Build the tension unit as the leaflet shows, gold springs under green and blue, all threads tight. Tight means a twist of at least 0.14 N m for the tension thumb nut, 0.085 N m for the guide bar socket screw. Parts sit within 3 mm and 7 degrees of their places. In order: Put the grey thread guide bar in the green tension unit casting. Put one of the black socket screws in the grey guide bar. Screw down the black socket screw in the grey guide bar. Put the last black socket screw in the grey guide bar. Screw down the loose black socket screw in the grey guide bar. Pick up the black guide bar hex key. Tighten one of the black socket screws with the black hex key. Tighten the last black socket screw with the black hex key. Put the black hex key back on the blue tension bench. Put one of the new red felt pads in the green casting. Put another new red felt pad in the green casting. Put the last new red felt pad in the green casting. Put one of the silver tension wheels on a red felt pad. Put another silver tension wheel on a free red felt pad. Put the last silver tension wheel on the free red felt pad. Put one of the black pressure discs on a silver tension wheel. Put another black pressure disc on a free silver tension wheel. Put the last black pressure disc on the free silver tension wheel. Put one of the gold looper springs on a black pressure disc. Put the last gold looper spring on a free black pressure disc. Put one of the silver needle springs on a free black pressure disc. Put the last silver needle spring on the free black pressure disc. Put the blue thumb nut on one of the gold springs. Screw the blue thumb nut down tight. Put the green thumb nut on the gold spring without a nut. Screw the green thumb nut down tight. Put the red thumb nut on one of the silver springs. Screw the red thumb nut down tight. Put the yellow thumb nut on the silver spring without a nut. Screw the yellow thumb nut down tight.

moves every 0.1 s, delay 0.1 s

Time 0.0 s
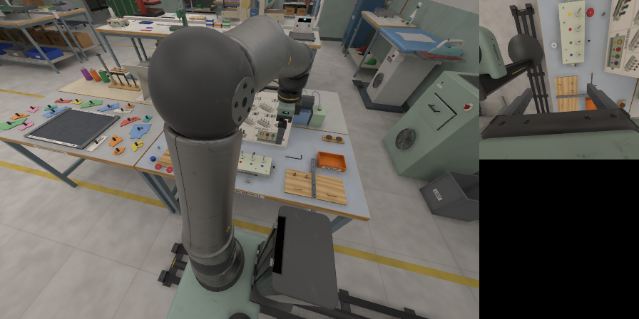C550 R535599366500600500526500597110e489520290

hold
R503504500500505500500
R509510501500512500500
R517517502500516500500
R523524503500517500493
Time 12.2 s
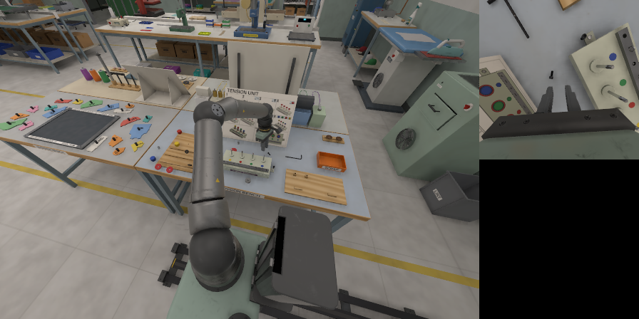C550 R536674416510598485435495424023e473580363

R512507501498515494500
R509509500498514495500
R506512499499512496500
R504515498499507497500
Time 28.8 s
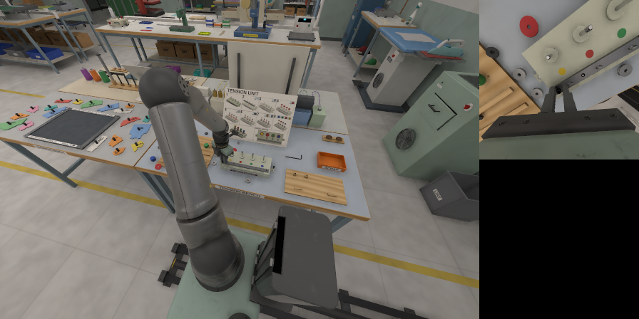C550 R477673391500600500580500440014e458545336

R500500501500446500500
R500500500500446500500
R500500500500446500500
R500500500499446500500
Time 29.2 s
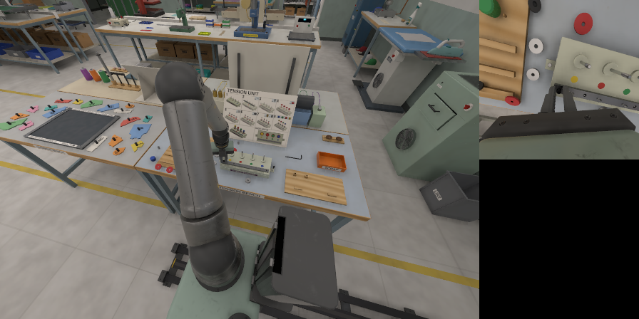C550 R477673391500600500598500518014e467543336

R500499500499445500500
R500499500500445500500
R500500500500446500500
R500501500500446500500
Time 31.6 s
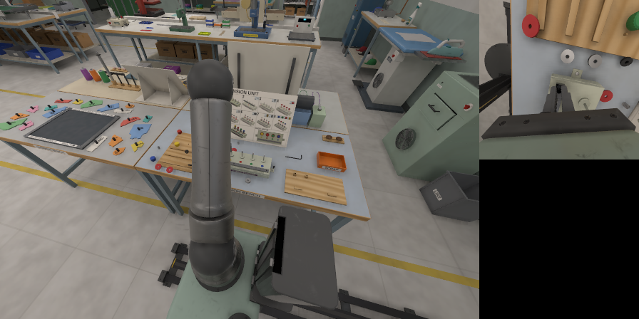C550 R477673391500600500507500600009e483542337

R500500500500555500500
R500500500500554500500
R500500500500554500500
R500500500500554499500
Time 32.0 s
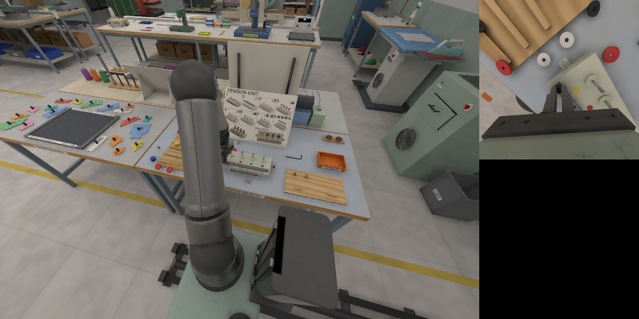C550 R477673391500600500572500569009e474542336

R500500500500554499500
R500501500500554500500
R500501500500554500500
R500501500500555500500
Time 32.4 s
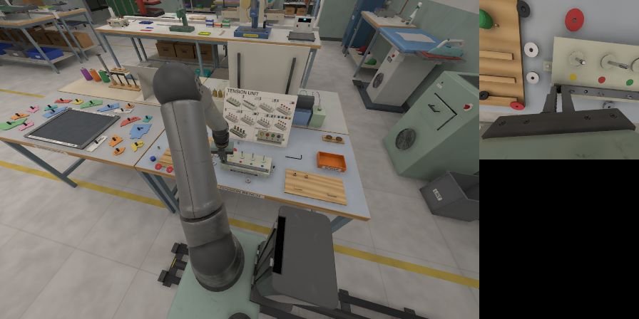C550 R477673391500600500599500483009e465543336

R500501500500555500500
R500501500500554500500
R500501500500554500500e475509499
R501501500500555500500
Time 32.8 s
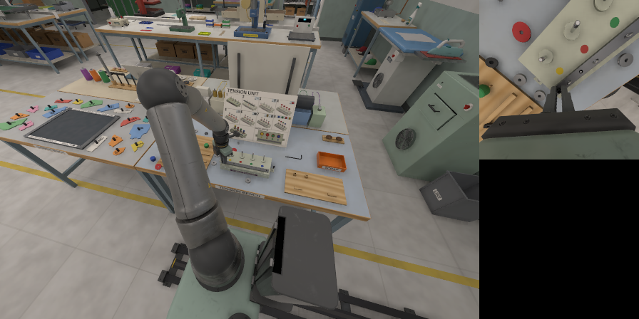C550 R477673391500600500553500415009e456546336

R501501500500555499500
R500501500500554499500
R500501500500554500500
R500501500500554500500
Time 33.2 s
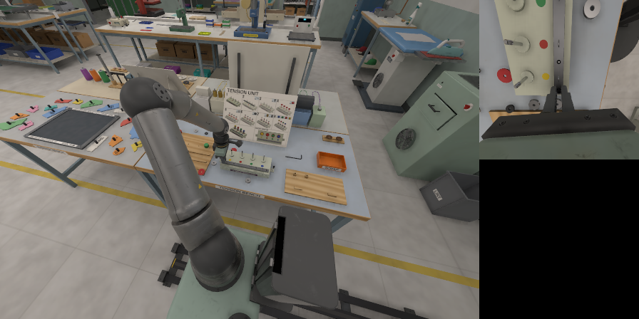C550 R477673392500600500473500404009e446550336

R501501500500555499500
R501501500500555499500
R500501500500553500500
R500501500500538500500
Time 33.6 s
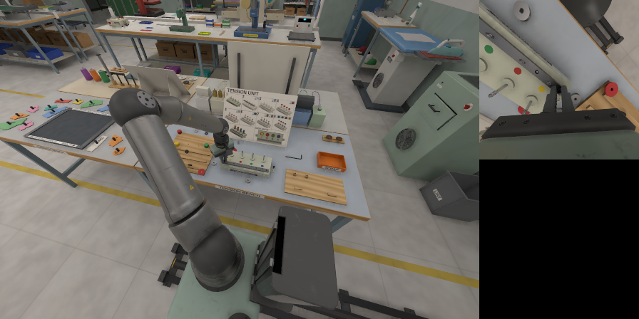C550 R477673392500600500411500455009e437556335

R500501500500516499500
hold
hold
R500501500500499500506
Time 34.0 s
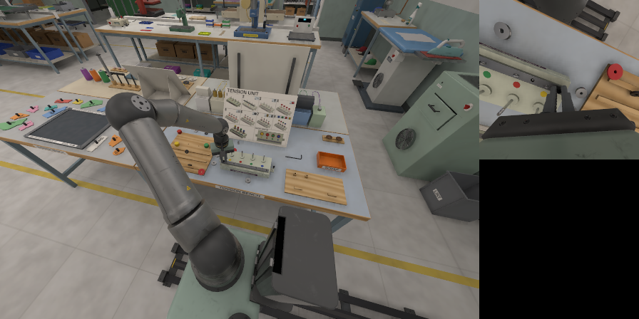C550 R477673392500600500402500478009e433558335

hold
hold
hold
R501500500500493500500
R501500500500473500500
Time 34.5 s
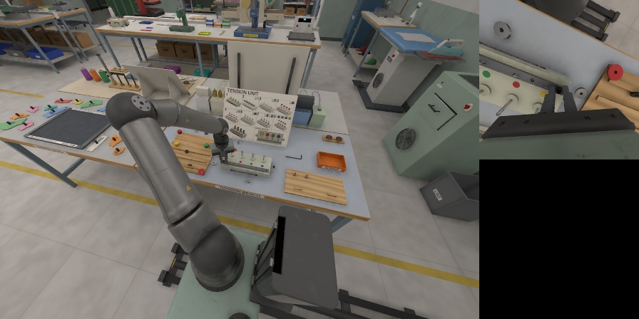C550 R477673392500600500403500477015e433558335

R500499499500454500500
R499499500500446500500
R500500500500445500500
R500500500500445500500
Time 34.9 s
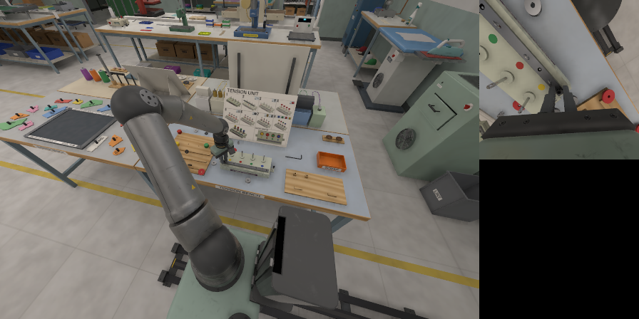C550 R477673391500600500432500427015e439554335

R500499500500446500500
R500499500500446500500
R500500500499445500500
R500500500499445500500
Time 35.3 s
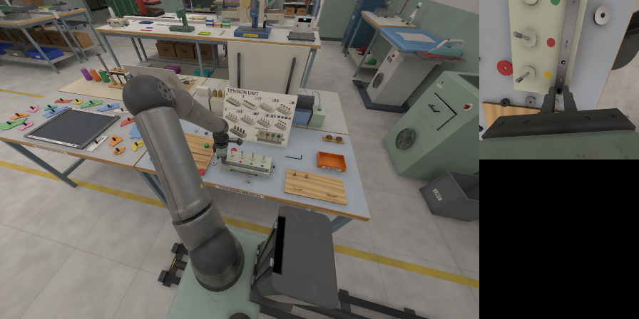C550 R477673392500600500498500400015e449548335

R500500500500446500500
R500500500500446500500
R500500500500445500500
R500500500500446500500
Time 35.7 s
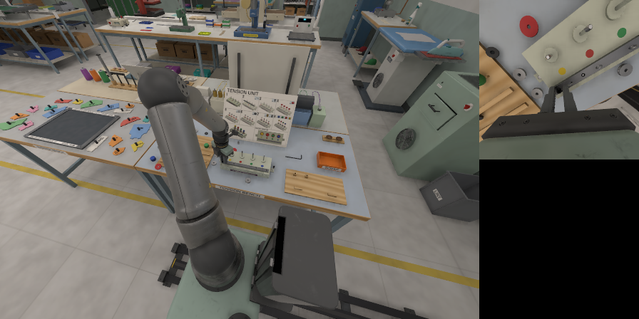C550 R477673391500600500580500439015e458545336

R500499500499446500500
R500500500499445500500
R500500500500445500500
R501500500500446500500
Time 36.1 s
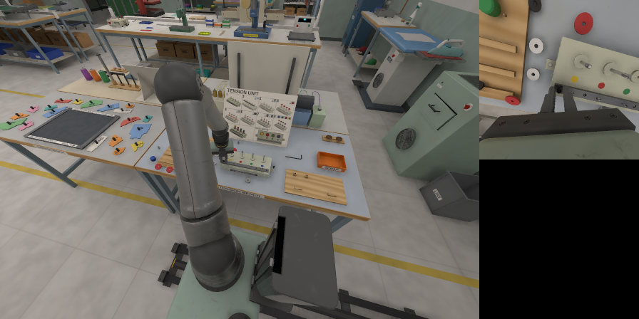C550 R477673391500600500598500519015e467543336

R500500500500446500500
R500500500500446500500
R500499499500446500500
R500500500500445500500
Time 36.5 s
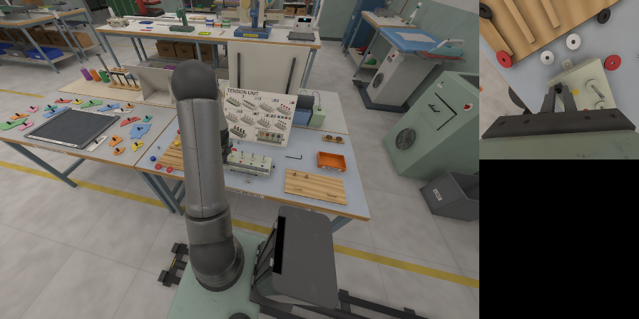C550 R477673391500600500553500585015e476542336

R500500500500445500500
R500500500499446500500
R500500500499446500500
R500500500500446500500
